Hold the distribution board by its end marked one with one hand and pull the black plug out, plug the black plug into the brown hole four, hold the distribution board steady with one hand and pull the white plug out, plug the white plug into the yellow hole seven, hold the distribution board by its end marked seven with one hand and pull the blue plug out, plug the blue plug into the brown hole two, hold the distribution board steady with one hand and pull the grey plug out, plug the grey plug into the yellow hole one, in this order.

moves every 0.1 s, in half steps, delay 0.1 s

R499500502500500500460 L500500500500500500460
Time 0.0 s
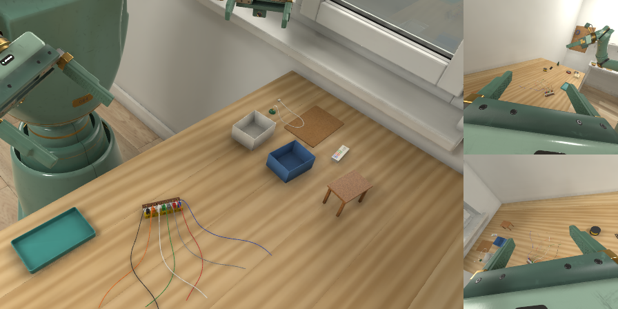C545 R463591349582550472463510408110e366610345 L523598454485506401401507516110e502630564

R500506504499498502460 L497504494503502499460
R499516509499494502460 L496512484505506496460
R500536516499488506460 L491528460512514491465
R501560526498482511460 L487548436519524488500e555470454
R501578533498476515500 L482564420524530484500e565490422
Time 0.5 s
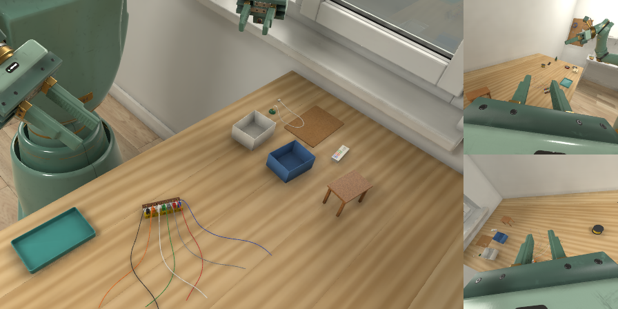C545 R463596351582552476468508406019e365612345 L521603448478513403403509523039e506627562

R501588538497472517500 L480572412527534481500e565510394
R503592539497470517500 L478576408529536478500
R504592540497470517500 L476578407531536479500
R504594540497470517500 L476580407531536479500
R504594540497470517500 L477582410532536477500
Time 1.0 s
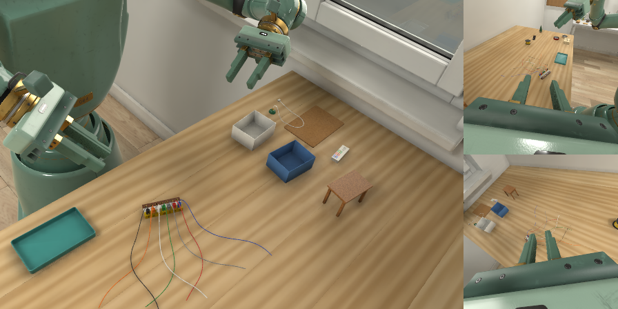C545 R464622362576565497494501400019e362623348 L516624422453544423420515558039e523627529

R506596541496470519500 L474584410532538477500
R509594540496470519500 L473584412532538477500
R513592538495470516500e525544517 L473584416529536478500
R515594537497470517500e531546518 L469588419529536478500
R517586533497472517500e536540517 L467586430529534478500
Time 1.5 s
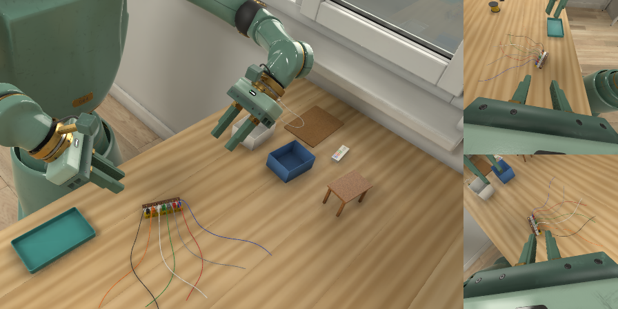C545 R468648372563576514522499402019e367633352 L509646399443570457447509584039e524620493

R519572527496476514500 L467578446526530480500
R516554521497482510500 L472560465518522485500
R511534513499488506500 L479538481513514489500
R508516507500494504500 L486520492507508492500
R503504502499498502500 L494508499
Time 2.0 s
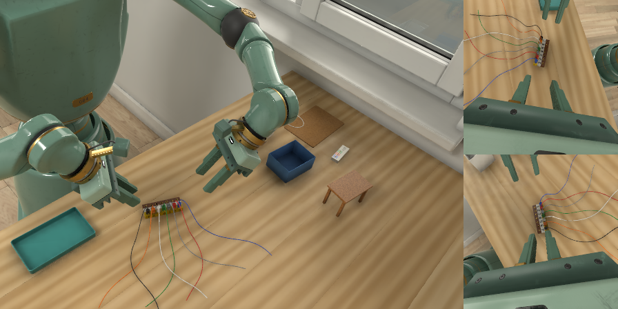C545 R471661377554582521536500407019e374639355 L503660390446582479464500593039e516616473

hold
R499498502
hold
hold
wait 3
R495516485502500497500 L476528481
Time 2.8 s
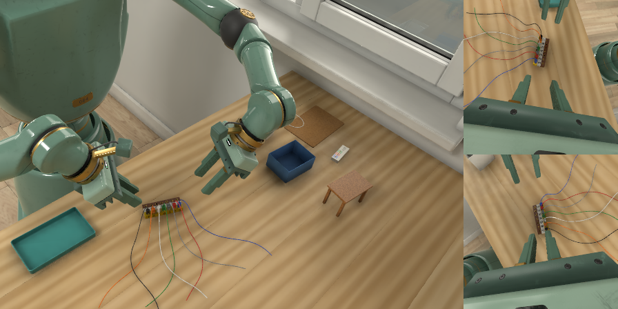C545 R472661377553582521536500407019e374639355 L503661391447582479464500593039e517616473

R493532473501498494500 L455552466
R499534478502498492500 L449552468
R509522496502500492500 L460532481500500500500
R512512507502500492500 L465516489
R509508505502500492500 L466506487
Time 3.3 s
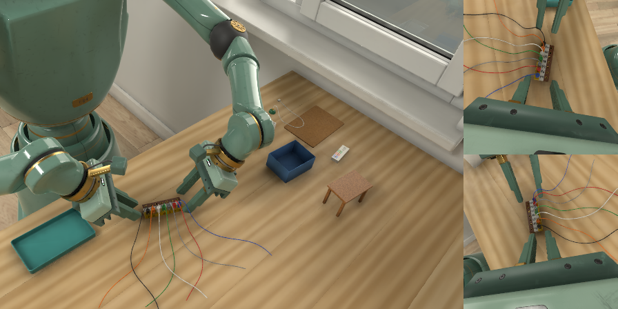C545 R472667373558579523537500407019e370642357 L493670385446582480464500593039e511621468

R505504503 L469502489
R503502502 L479500492
R502500504
L496498500
hold
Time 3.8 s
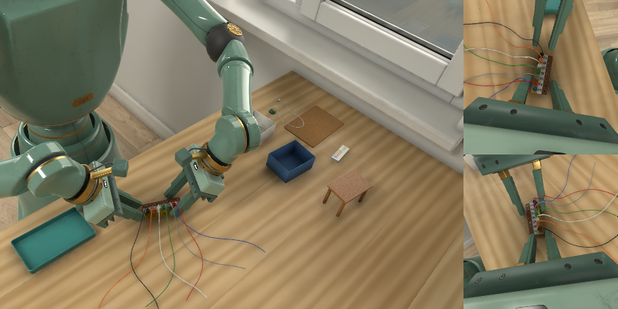C545 R473668374560577524537500407019e370644358 L488671382446582479464500593039e509622466

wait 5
L497498501
hold
hold
hold
L499500502500500500461
hold
hold
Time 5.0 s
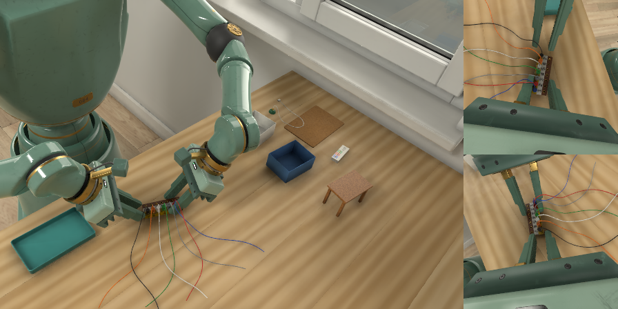C545 R473668374560577524537500407019e370644358 L487671382446582479464500593029e509622466

L500498500
R503498502 L500502500
R510500506 L500506500
R517500507 L499512502
R520502509 L499516502
R518502506 L499518502
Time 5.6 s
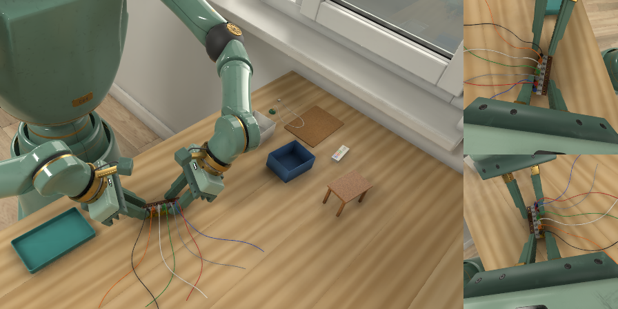C545 R476668375560577524537500407019e373644359 L487671382446582479464500593029e509622466

R512500503
R506500501
hold
hold
hold
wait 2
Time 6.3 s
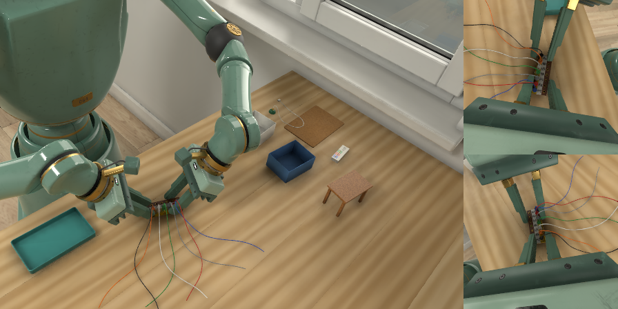C545 R478669376560577524537500407019e375645359 L487671382446582479464500593029e509623466

R501500498
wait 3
R503500499502502501481
hold
R500500500500500500500
hold
R501498498
R501496498
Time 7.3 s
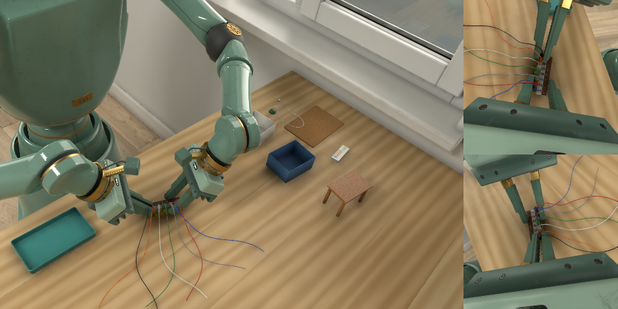C545 R478669376560577523537500407006e375645359 L487671382446582479464500593029e509623466

R501490498500498500500
R501486498
R501484498
R501484498
R500492500
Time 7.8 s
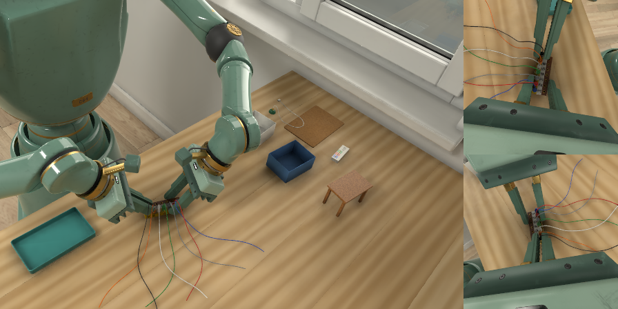C545 R478666376560577524537500407006e376644358 L487671382446581479464500593029e509623466

hold
hold
hold
R490500494
R481498493
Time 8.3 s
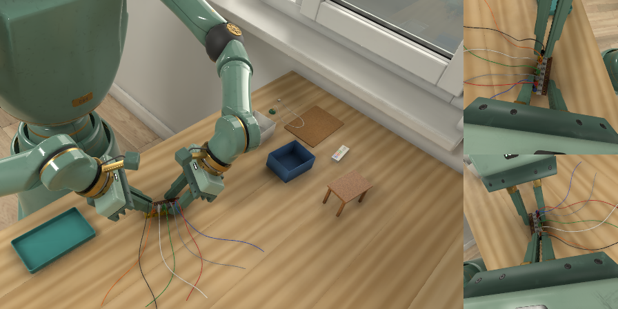C545 R478665376560577524537500407006e376644358 L487671382446581479464500593029e509623466

R477498503
R485500514
R497500521
R509500524502500501500
R523500523
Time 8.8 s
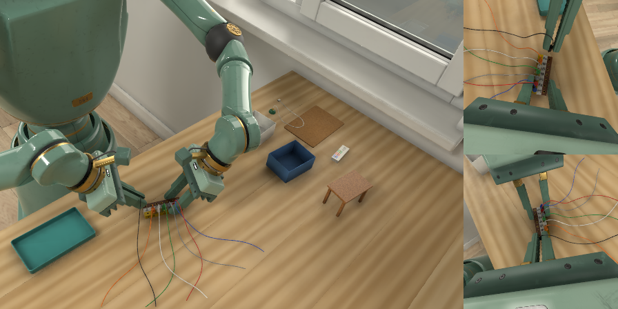C545 R475665379560577524537500407006e373643358 L487671382446581479464500593029e509623466

R535502519
R539502516
R534504513e536514514
R524504507
R515504502
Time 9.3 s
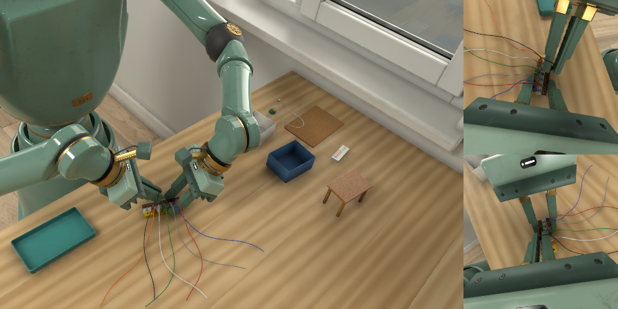C545 R483665383559577525538501407006e381645360 L487671382446581479464500593029e509623466

R507502500
hold
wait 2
R500502500
R501506498
R501508498500498500500
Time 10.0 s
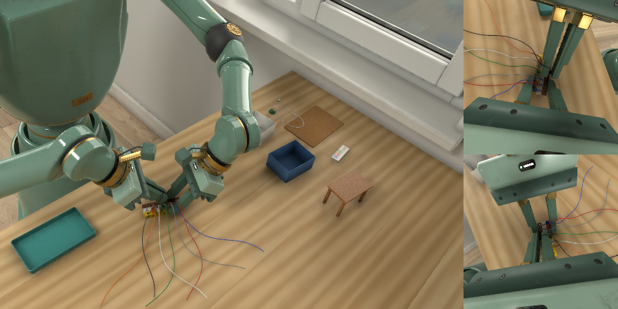C545 R484666383559577524537500407006e383646361 L487671382446581479464500593029e509623466

R501510498
R500512500
R500514500
R501518498
R501520498
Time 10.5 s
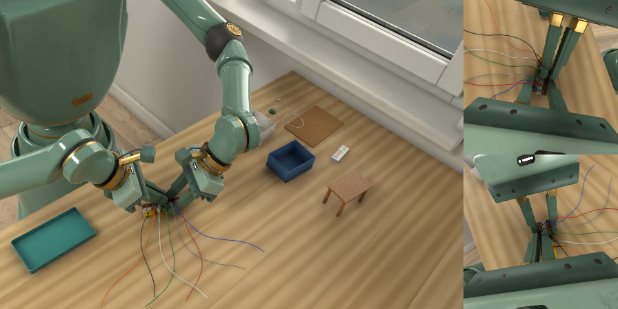C545 R484668383560576525538500408006e382647361 L487671382446581479464500593029e509623466

R501520498
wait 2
R499510497
R499506497
R499502497
hold
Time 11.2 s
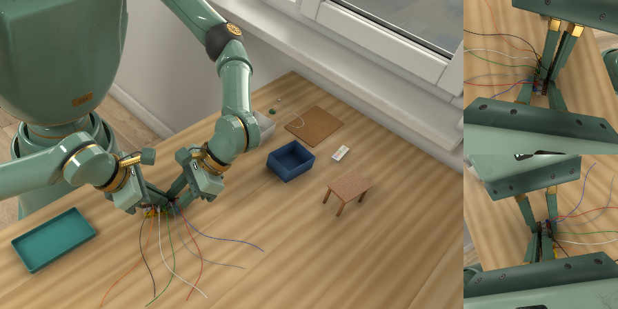C545 R484669383560576525538500408006e382648362 L487671382446581479464500593029e509623466

R501500498
hold
hold
R499500497500500500510
R499500497500500500503
R497498494
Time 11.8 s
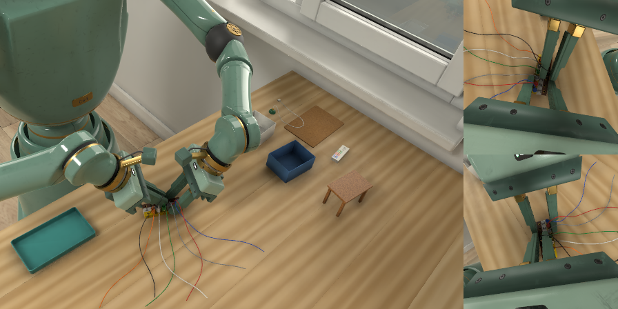C545 R484669384559577526539501408015e382647362 L487671382446581479464500593029e509623466

R491494495
R484488495
R481484493
R481478493
R488472493
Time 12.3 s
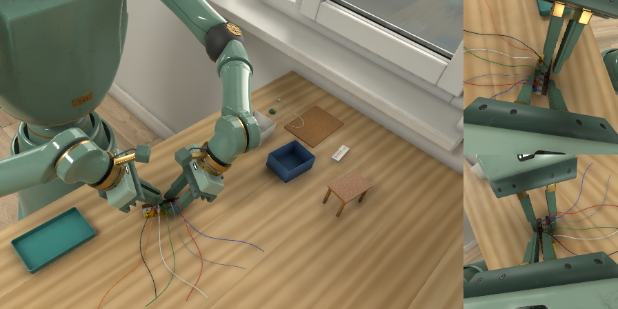C545 R480666382559577525538500408009e379645359 L487671382446581479464500593029e509623466

R498468492500500500500
R507468488
R512478484
R517496480
R515506483
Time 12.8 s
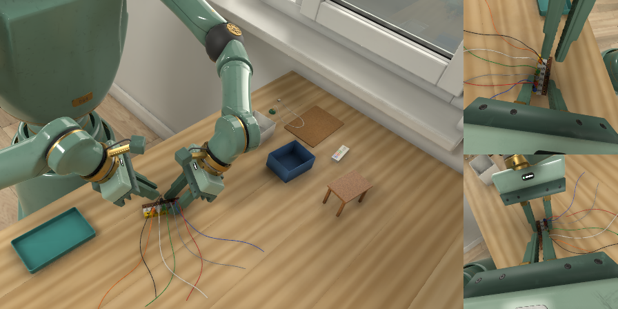C545 R480659379560577524538500407009e380642357 L487671382446581479464500593029e509623466

hold
hold
hold
R502514497500500500504
R502526497
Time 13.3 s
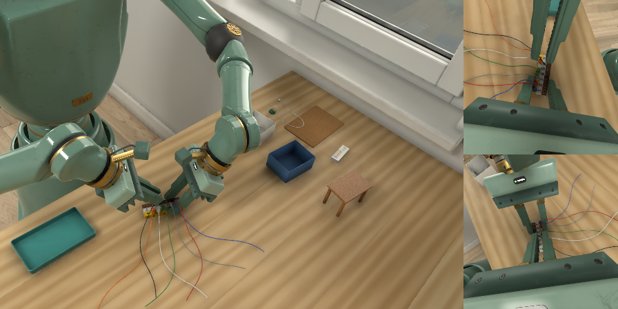C545 R482660377560576525538500407010e381642357 L487671382446581479464500593029e509623466

R504532498
R504530500
R507526504
R507520504
R505512503
